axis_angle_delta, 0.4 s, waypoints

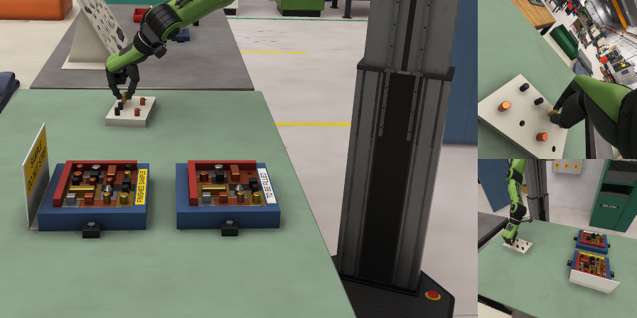R 397 -629 46, -23 -10 -97, 39 -92 0, 1, tips 15 34 124, 16 56 126, 6 44 66, -10 41 58. Base. Camera 1784 195 558, -86 -32 -39, -36 93 4

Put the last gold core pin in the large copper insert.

position: 1.4 1.8 4.7; rotation: -0.46 0.42 -0.78 2.2; gripper: 0.0; thumb: 0.1 1.4 -0.5; index: 0.3 -1.5 -0.6; middle: 0.0 0.0 -0.3; ring: 0.0 0.1 -0.2
base: 0.0 0.0 0.0
